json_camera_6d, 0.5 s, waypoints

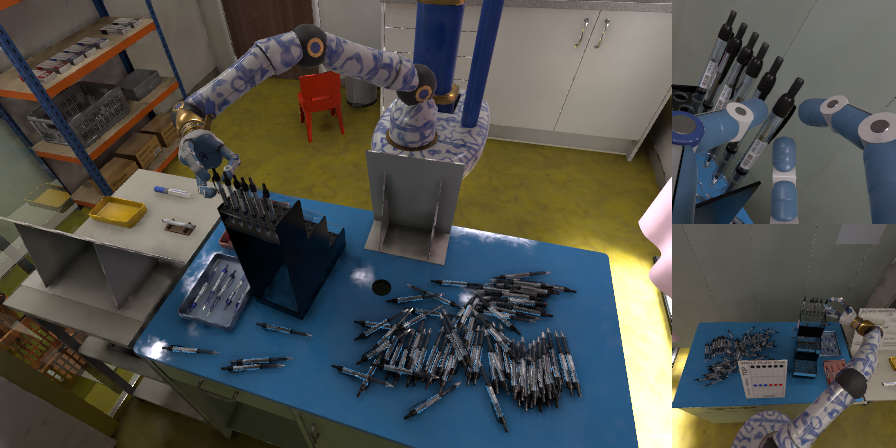R -224 -79 717, 43 63 -65, -90 35 -25, 25, tips 0 -21 147, 18 10 146, -17 10 147. Base. Camera 858, -7 -68 -73
{"arm": {"position": [-0.224, -0.079, 0.717], "rotation": [-0.073, -0.687, -0.723, -0.902, 0.355, -0.246], "gripper": 0.025, "thumb": [0.000, -0.021, 0.147], "index": [0.018, 0.010, 0.146], "middle": [-0.017, 0.010, 0.147]}, "base": [0.000, 0.000, 0.000]}

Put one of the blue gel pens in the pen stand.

{"arm": {"position": [-0.230, -0.091, 0.719], "rotation": [-0.073, -0.687, -0.723, -0.902, 0.355, -0.246], "gripper": 0.028, "thumb": [0.000, -0.021, 0.147], "index": [0.019, 0.011, 0.146], "middle": [-0.019, 0.011, 0.147]}, "base": [0.000, 0.000, 0.000]}
